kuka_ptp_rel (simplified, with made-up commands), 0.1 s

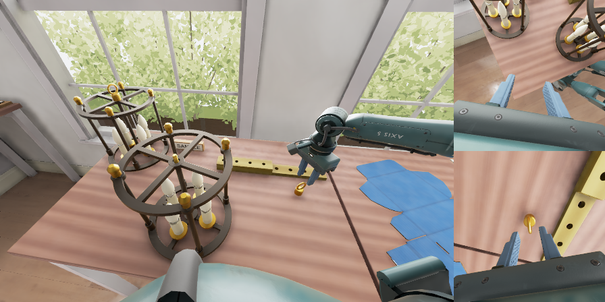R joints 93 71 -105 109 -92 79 -63, 412 -348 90, -1 1 -100, 98 19 -1, 35. L joints 123 75 -97 83 -66 98 -42, 452 433 355, 25 -35 -90, -82 -57 0, 51. Torso joints 381. Base. Camera 112 -17 518, 74 -16 -66, -21 -98 0

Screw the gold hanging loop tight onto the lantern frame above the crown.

R: PTP_REL {A1 -1.65, A2 -0.39, A3 -0.57, A4 -0.56, A5 -1.09, A6 -1.87, A7 0.05}
